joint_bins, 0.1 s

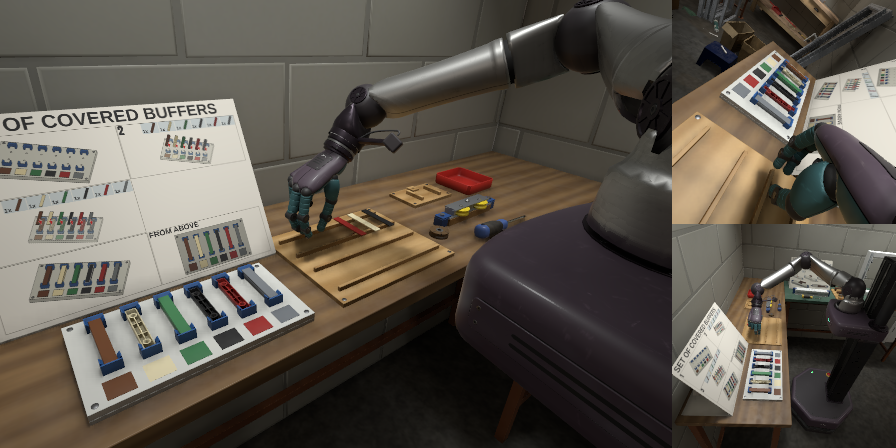R joints 44 82 66 86 -38 53 -81, 537 74 60, 0 3 -100, -12 99 2, 18, tips 15 30 124, 23 64 126, 6 64 125, -10 41 64, -22 40 58. Torso joints 748. Base. Camera -33 405 398, 74 -50 -45, -53 -85 6

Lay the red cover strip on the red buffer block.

129 131 129 114 131 140 118 49 128 128 128 128 128 128 128 128 128 128 128 128 128 128 128 128 128 128 128
